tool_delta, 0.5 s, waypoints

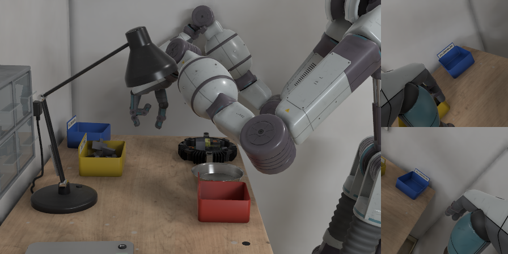R -65 359 1997, 0 100 0, -100 0 -1, 119, tips 21 -14 152, 30 130 154, 6 130 155. L -123 443 1658, -1 100 0, 97 1 -25, 31, tips 21 -23 153, 21 -94 155, 9 -54 93. Base. Camera 567, 1 27 96, 100 -3 0

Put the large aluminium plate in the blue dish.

R500500501500500500500 L536566499500501567501t500500500i500500499m500500500 B500500500
